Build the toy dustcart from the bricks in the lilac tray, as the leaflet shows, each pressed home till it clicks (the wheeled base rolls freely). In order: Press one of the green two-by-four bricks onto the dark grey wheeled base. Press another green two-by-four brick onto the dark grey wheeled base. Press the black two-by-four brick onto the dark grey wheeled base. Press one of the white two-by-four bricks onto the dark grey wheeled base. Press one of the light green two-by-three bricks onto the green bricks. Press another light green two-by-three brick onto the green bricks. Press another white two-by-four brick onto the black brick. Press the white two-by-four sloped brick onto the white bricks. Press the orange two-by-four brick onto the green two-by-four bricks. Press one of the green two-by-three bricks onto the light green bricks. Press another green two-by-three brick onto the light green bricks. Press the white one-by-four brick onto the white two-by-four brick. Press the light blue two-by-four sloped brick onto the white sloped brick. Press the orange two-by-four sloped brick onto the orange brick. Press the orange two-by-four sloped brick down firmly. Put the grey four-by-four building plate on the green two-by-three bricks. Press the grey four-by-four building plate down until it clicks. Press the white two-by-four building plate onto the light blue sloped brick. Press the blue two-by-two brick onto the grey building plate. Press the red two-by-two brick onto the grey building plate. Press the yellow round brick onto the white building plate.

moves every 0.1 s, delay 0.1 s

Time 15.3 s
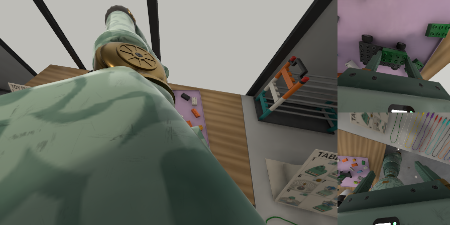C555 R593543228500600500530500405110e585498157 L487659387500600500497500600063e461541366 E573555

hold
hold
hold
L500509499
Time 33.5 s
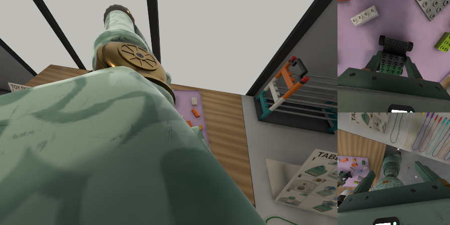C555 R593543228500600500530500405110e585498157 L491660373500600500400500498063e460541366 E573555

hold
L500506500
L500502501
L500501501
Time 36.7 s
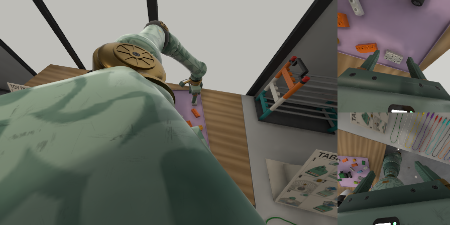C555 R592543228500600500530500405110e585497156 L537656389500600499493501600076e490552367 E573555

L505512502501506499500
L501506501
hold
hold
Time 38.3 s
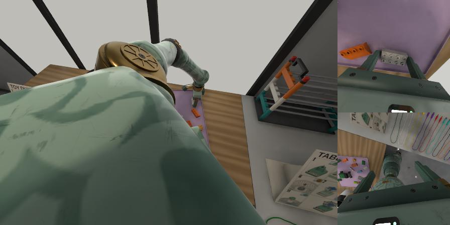C555 R592543228500600500530500405110e585497156 L541668391500600500507500600076e499562362 E573555

hold
L500499500
L500498500
L499492500500501499500
L496486498500504500500
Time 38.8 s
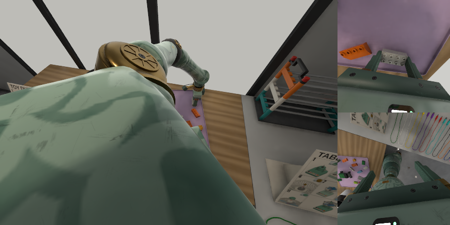C555 R592543228500600500530500405110e585497156 L541668391499600500507500600063e499562362 E573555

L485480493500511500500
L472477487500520500500
L462477482499530500500
L456481479499537501500
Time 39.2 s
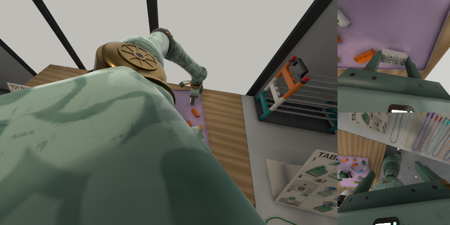C555 R592543228499600500530500405110e584497156 L535660388500600501523499597063e489554366 E573555

L456484478500539501500
L458487479500540501500
L457488479499540501500
L456488479499540500500
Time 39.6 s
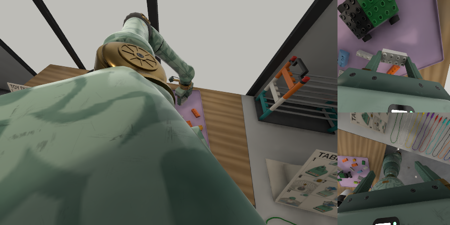C555 R593543228499600500530500405110e585497156 L517653379500600501572500569063e471545367 E573555

L452489477500540500500
L452491476500537500500e464481490
L462500480500528501500
L475508487499517501500
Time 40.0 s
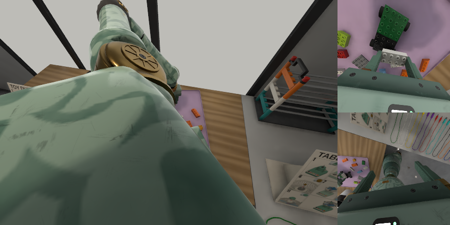C555 R592542228499600500530500405110e585497156 L498648369500600501598500518063e455535364 E573555

L488510494499507501500
L496508499500502500500
L500504500
L500501500
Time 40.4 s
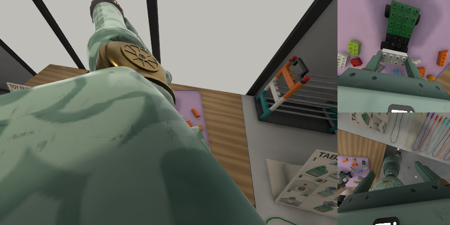C555 R592542228500600500530500405110e584497156 L491651365500600500600500502063e453535363 E573555

hold
hold
hold
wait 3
L501506501499500500500
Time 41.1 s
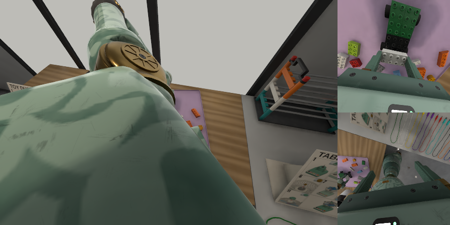C555 R592542228500600500530500405110e585497156 L491651365500600500600500502063e454535363 E573555

L501513502499501500500
L500514502
L500511502
L500508501
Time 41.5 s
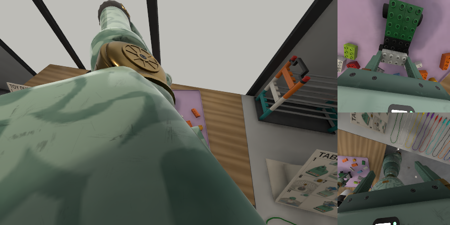C555 R592542228500600500530500405110e584497156 L491656366500600499600500501063e457538364 E573555

L500505500
hold
L500501500
L500503500
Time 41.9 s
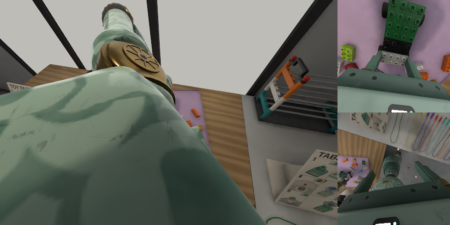C555 R592542228500600500530500405110e585497156 L491658366500600499600500501063e459539365 E573555

L500506499
L500509499
L500511500
L500511501
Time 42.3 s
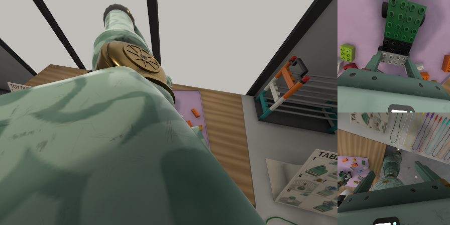C555 R592542228500600500530500405110e585497157 L491659366500600500600500501063e460540366 E573555

hold
L500506501
L500502501
L500501501
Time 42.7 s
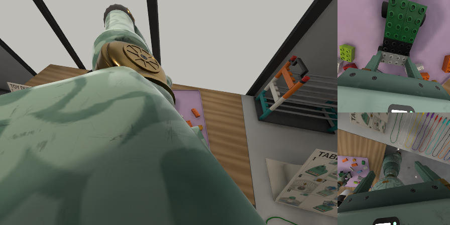C555 R592542228500600500530500405110e585497157 L491659366500600499600500501063e460540366 E573555

hold
hold
hold
L500501500
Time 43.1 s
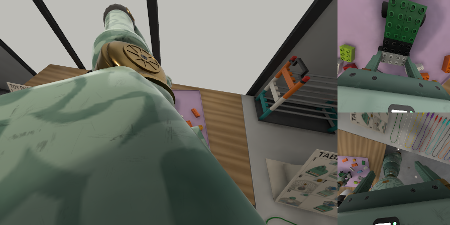C555 R592542228500600500530500405110e585497157 L491659366500600499600500501063e460540365 E573555

hold
hold
L500500500500500500510
L500499500500500500509
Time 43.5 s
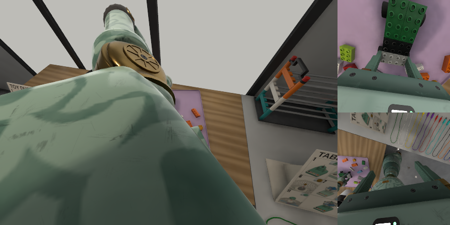C555 R592542228500600500530500405110e585497156 L491659366500600499600500501065e460540365 E573555

L500498500
L499494500
L499485500
L498477499500498500500
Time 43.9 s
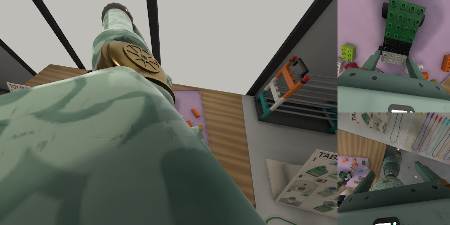C555 R592542228500600500530500405110e584497156 L491657366500600499600500501072e459539365 E573555

L487477496499487500500
L475482494500476500500e473483489
L468492492500468500500e476488489
L467501491500464499500e482492491
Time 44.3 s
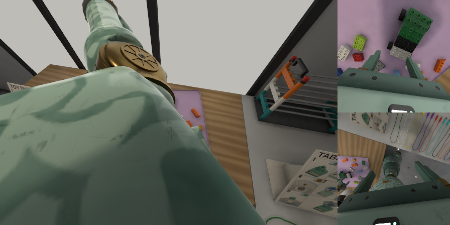C555 R592543228500600500530500405110e585497156 L484649364500600500597500525072e450533361 E573555

L467505492500463500500e485495492
L470506493500463500500e491495495
L470508492500463500500e499496499
L469509492500463501500e502497501
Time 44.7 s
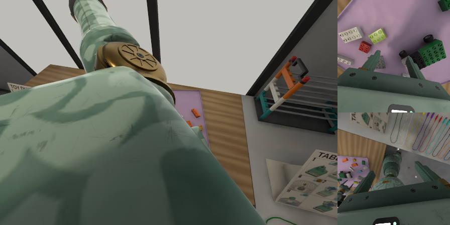C555 R593543228500600500530500405110e585497156 L471652361501600500568500573072e444530358 E573555

L468512492500463501500e502504501
L469516493500465500500e501509501
L477518494500474500500e502513502
L487517497500484500500e510514506
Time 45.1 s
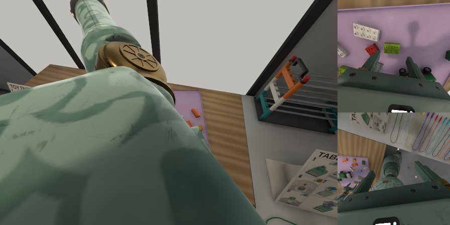C555 R592542228500600500530500405110e585497156 L457657357500600500522500597072e444531358 E573555

L495512499e513510507
L499506499500498501500e507504504
Le502502501
L500500500
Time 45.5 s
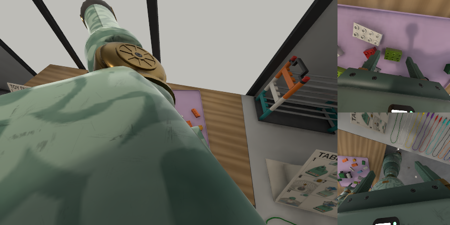C555 R592543228500600500530500405110e584497156 L455662356500600499513501599072e447535360 E573555

hold
hold
L501500499500500500485
L502501499
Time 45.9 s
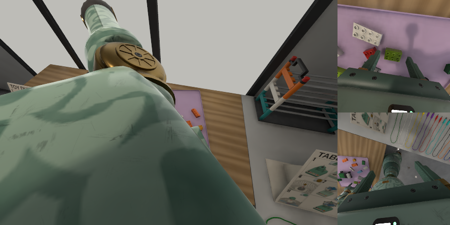C555 R592543228500600500530500405110e585497156 L455662356499600500513501599071e448536360 E573555

L502502499
L502503499501500499500
L501506499
L500509499
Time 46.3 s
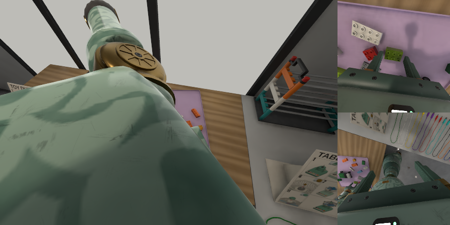C555 R592543228500600500530500405110e585497156 L456663356500600500513500599057e449537361 E573555

L500508500
L500505499
hold
hold
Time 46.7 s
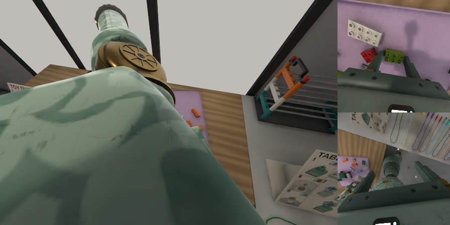C555 R592543228500600500530500405110e585497156 L456666356500600500512500599057e455540363 E573555

L500500500
hold
hold
L500500500500500500479
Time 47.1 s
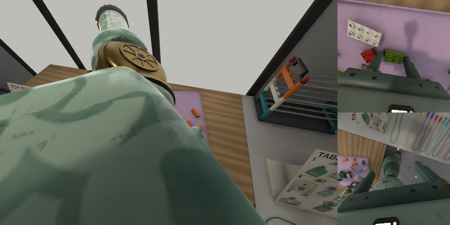C555 R592543228500600500530500405110e585497156 L456666356500600500513500599057e455540363 E573555

hold
hold
hold
L500499500
L500494499500499500500
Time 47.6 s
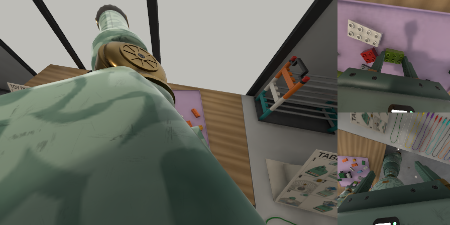C555 R592543228500600500530500405110e585497156 L456666356500600500513500599047e455540364 E573555

L501488501
L507482507499499500500
L516478513499498500500
L523477520500496500500
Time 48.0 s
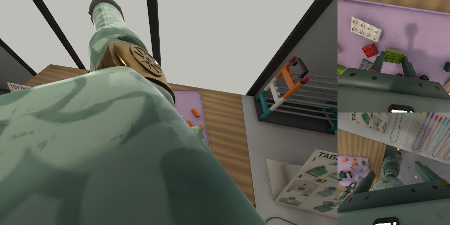C555 R593543228500600500530500405110e585497156 L459660358500600500511500599047e453535363 E573555

L530478526500495500500
L534480530500495500500
L536483532500495499500
L538485534500495499500
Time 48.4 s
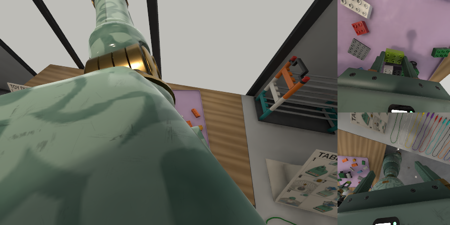C555 R592543228500600500530500405110e585497156 L471651370499600500505500600047e458527364 E573555

L539488532499495499500
L531496524
L520505516500498499500
L510509509
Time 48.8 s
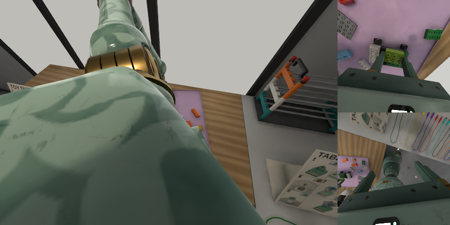C555 R592543228500600500530500405110e585497156 L485648382500600499500501600047e461527365 E573555

L503508503
L500504500
hold
hold
